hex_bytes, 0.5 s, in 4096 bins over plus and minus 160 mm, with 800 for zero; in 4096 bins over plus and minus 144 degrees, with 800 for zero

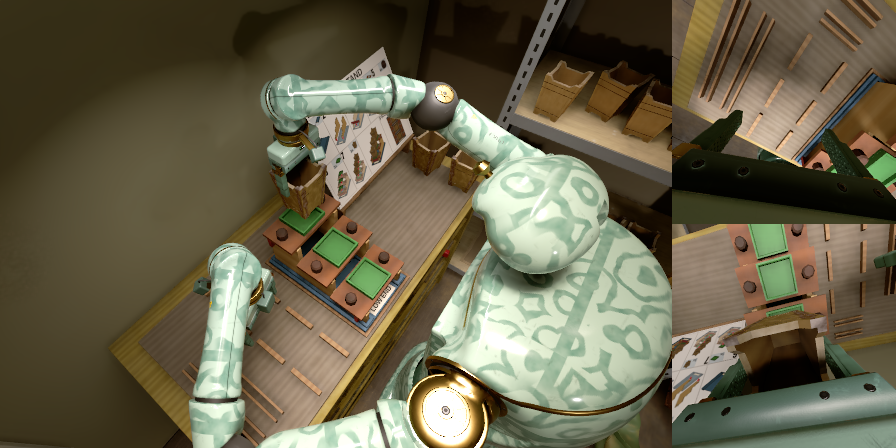R -101 605 554, 0 100 -1, -62 0 -79, 90. L -186 736 279, 0 100 0, 30 0 95, 110. Base. Camera 1739, -2 82 57, 100 3 0

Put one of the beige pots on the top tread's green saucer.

7CE8668C7800800800465800800800800800800000800800800
